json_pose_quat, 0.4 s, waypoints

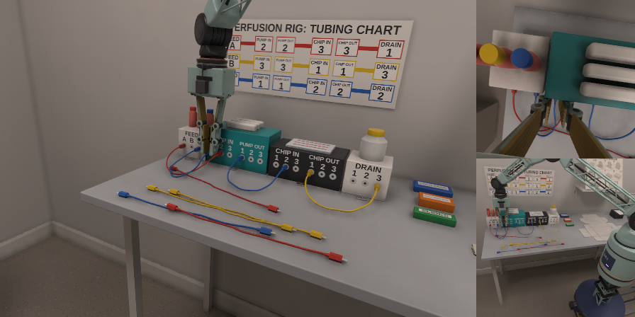R 851 -539 62, 0 1 -100, -100 -1 0, 19. Base. Camera 358 259 343, 42 -85 -32, -89 -46 6
{"arm": {"position": [0.851, -0.539, 0.062], "rotation": [0.004, -0.710, 0.704, 0.002], "gripper": 0.019}, "base": [0.000, 0.000, 0.000]}

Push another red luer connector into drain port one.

{"arm": {"position": [0.810, -0.503, 0.082], "rotation": [0.003, -0.660, 0.751, 0.003]}}
